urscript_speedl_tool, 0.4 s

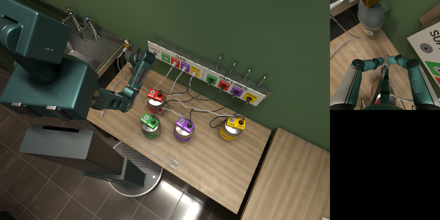R -176 1009 773, 2 88 47, 99 4 -11, 12, tips 0 -11 149, 14 8 150, -13 8 149. Base. Camera 1293, -2 91 41, 100 2 0

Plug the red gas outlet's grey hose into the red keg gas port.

speedl(in_tool([-0.001, 0.000, -0.001, 0.00, 0.00, 0.00]), a=5)
rq_move(220)
set_thumb([0.000, 0.000, 0.000])
set_index([0.000, 0.000, 0.000])
set_middle([0.000, 0.000, 0.000])
set_base([-0.198, 0.000, 0.004])
